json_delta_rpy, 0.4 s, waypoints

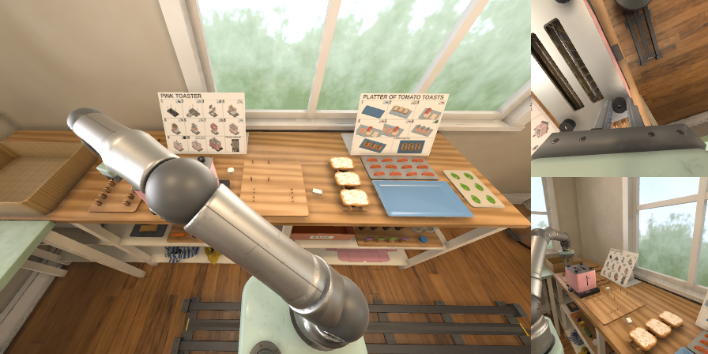R 379 566 1011, 0 0 -100, -94 33 0, 24. Base. Camera 9 150 1481, 64 0 -77, 0 -100 0

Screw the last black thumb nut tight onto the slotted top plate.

{"arm": {"position": {"x": 0.1, "y": 0.1, "z": -0.9}, "rotation": {"roll": -0.3, "pitch": 0.2, "yaw": 39.9}, "grip": 0.36}, "base": {"forward": -0.1, "left": 0.1, "turn_left": 0.0}}
